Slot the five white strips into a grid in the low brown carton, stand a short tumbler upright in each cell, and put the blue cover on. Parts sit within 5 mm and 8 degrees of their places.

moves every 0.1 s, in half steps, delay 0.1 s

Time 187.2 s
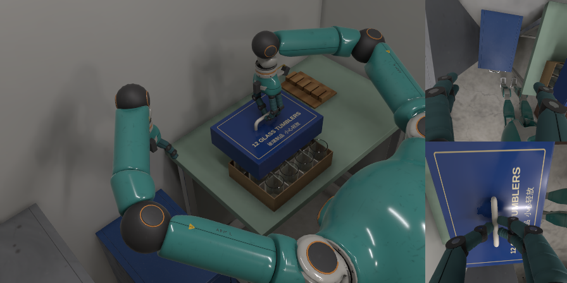C546 R524742502502600498567497426004t500488645i512509646m488509647e592701522 L444726439500600500570500572126t500575645i512426647m488426647e458680367

R540504453
R522508472
R509506487
hold
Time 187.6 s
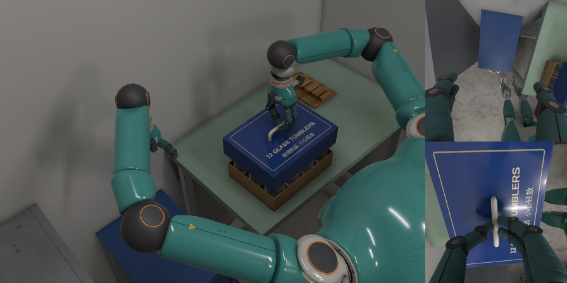C546 R531744493502600497567496426004t500488645i512509646m488509647e597701523 L444726439500600500570500572126t500575645i512426647m488426647e458680367

R500500500500498500500
hold
Re502496500
R498506500498500500500
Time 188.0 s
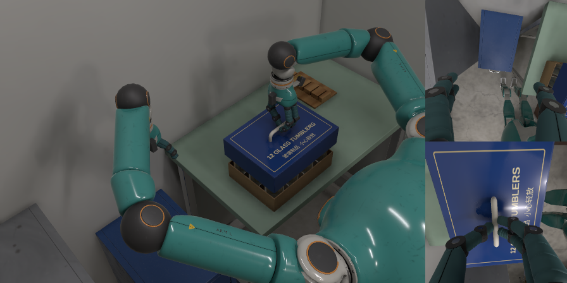C546 R531744493502600497567496426004t500488645i512509646m488509647e597701523 L444726439500600500570500572126t500575645i512426647m488426647e458680367

R498514500
R498522500498500498500
R500528500
R500526500
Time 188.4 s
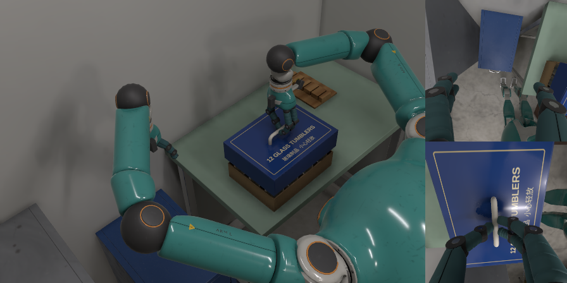C546 R531748493504600496567494426004t500488645i512509646m488509647e597702523 L444726439500600500570500572126t500575645i512426647m488426647e458681367

R500520500
hold
R500502500
hold
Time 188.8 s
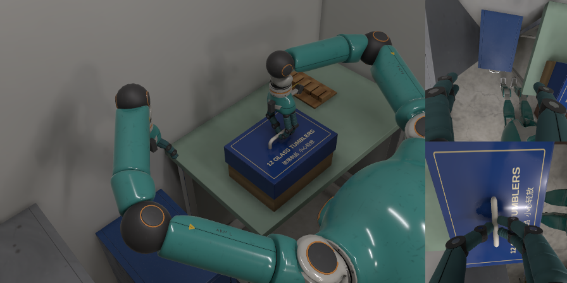C546 R531751493504600496567494426004t500488645i512509646m488509647e597705524 L444726439500600500570500572126t500575645i512426647m488426647e458681367

R500500500
hold
R500502500
R500506500
R500508500
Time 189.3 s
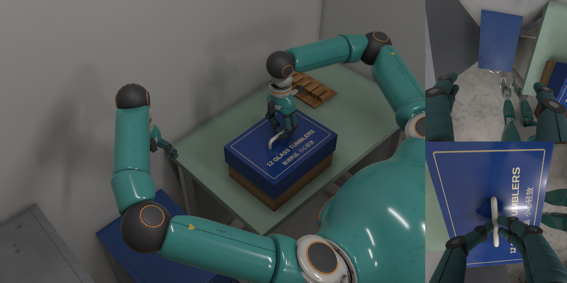C546 R531752493503600496567495426004t500488645i512509646m488509647e597705524 L444726439500600500570500572126t500575645i512426647m488426647e458681367

R500510500
R500510500
R500510500
R500510500
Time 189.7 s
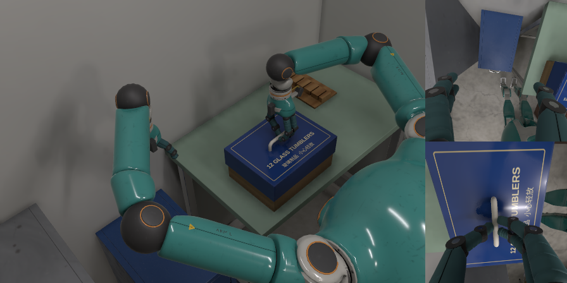C546 R531754493503600496567495426004t500488645i512509646m488509647e598706524 L444726439500600500570500572126t500575645i512426647m488426647e458681367

R500510500
R500510500
R500510500m500483492
R500510500e502498500
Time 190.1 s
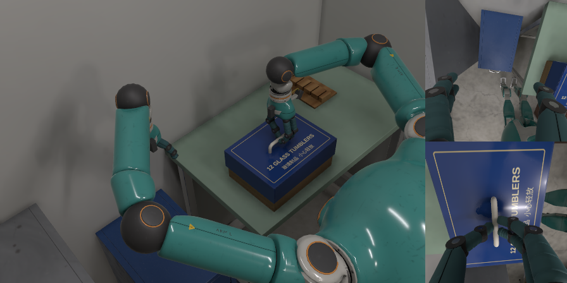C546 R531756493503600496567494426004t500488645i512509646m488509647e598707524 L444726439500600500570500572126t500575645i512426647m488426647e458681367

R500510500
R500510500
R500512500
R500510500
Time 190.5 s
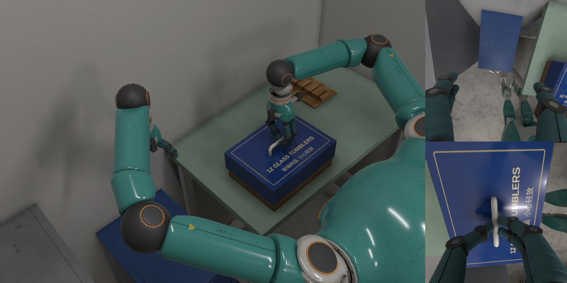C546 R531759493503600496567495426004t500488645i512509646m488509647e598708524 L444726439500600500570500572126t500575645i512426647m488426647e458681367

R500510500
R500510500
R500510500
R500510500
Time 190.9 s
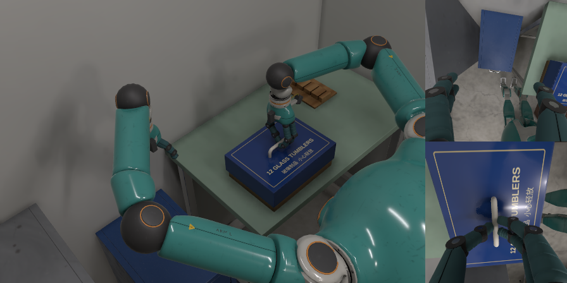C546 R531761493503600496567494426004t500488645i512509646m488509647e598709524 L444726439500600500570500572126t500575645i512426647m488426647e458681367

R500510500
R500508500
R500508500
hold
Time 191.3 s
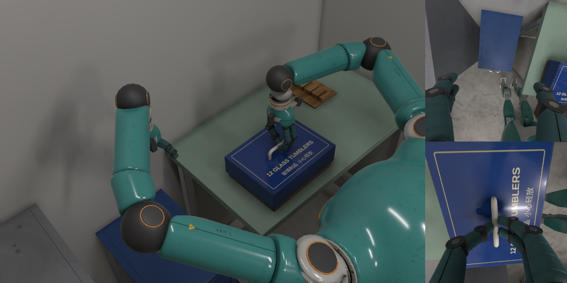C546 R531763493503600496568495426004t500488645i512509646m488509647e598710525 L445726439500600500570500572126t500575645i512426647m488426647e458680367

hold
R500500500
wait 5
Rt500511495i500491497m500490496
Rt500501500i500499500m500499500
Rt500499500i500501500m500501500
Rt500498500i500503500m500503500
Rt500497499i500504499m500504499
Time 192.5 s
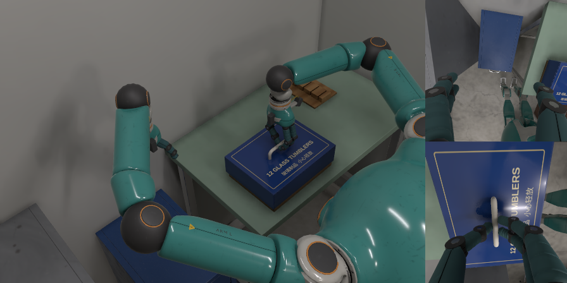C546 R531763493503600496567495426007t500486646i512510647m488510647e598710524 L444726439500600500570500572126t500575645i512426647m488426647e458680367

Rt500493500i500508500m500509500
Rt500490500i500509500m500510500
Rt500494500
Rm500504500
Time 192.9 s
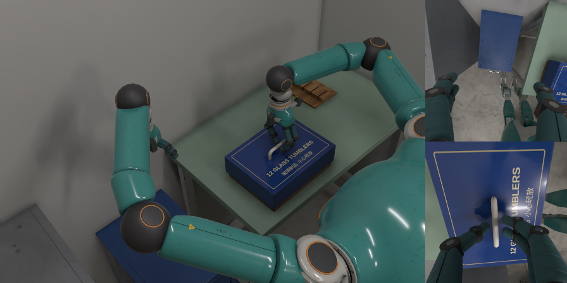C546 R531763493503600496567494426025t500478645i512519647m488520647e598710525 L444726439500600500570500572126t500575645i512426647m488426647e458681367

Ri500502500
R500494500
R500484500
R502464498t500492500i500508500m500508500
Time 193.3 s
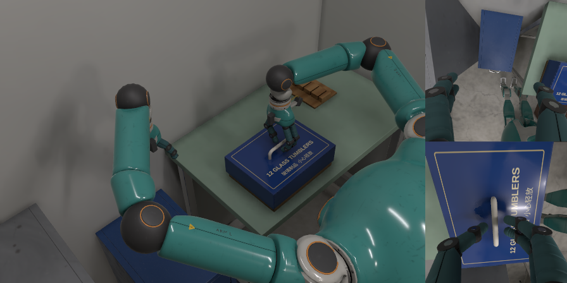C546 R531761493503600496568494426026t500478645i512521647m488521647e598709524 L444726439500600500570500572126t500575645i512426647m488426647e458681367

R506438496502500502500t500487500i500513500m500513500
R513422493504500502500
R523422488506500502500i500508500
R525434486506500504500
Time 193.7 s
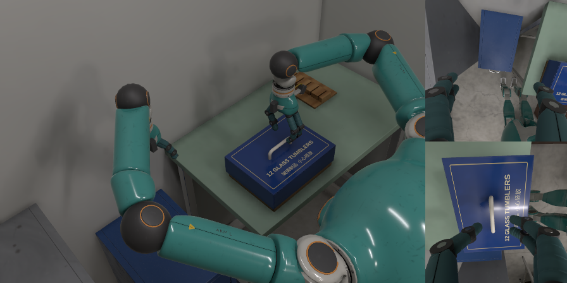C546 R534746492501600498568498426050t500466645i512533647m488533647e600702524 L444726439500600500570500572126t500575645i512426647m488426647e458680367

R519454489
R509474493
R502490496500500500500
hold
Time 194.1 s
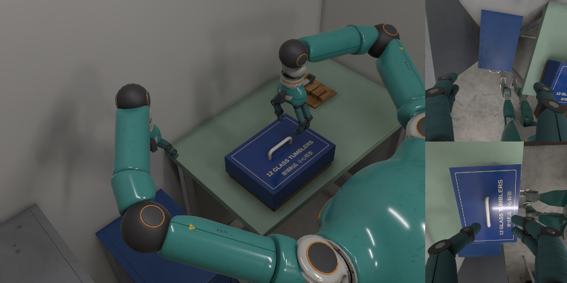C546 R537739490500600500567500426052t500465645i512534647m488534647e601699523 L444726439500600500570500572126t500575645i512426647m488426647e458681367

hold
hold
hold
hold
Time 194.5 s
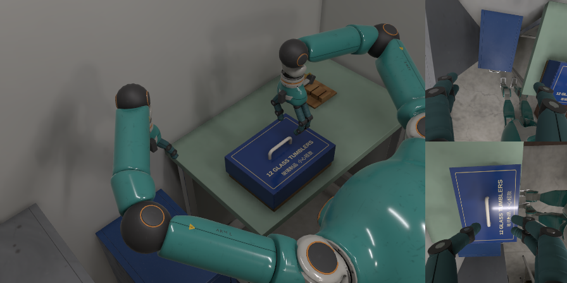C546 R537739490500600500567500426052t500465645i512534647m488534647e601698523 L444726439500600500570500572126t500575645i512426647m488426647e458681367

hold
hold
hold
hold
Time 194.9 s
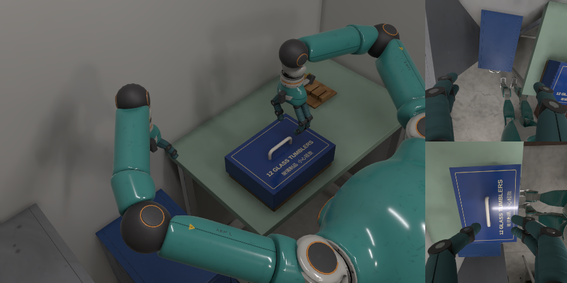C546 R537739490500600500567500426052t500465645i512534647m488534647e601698523 L444726439500600500570500572126t500575645i512426647m488426647e458681367

done
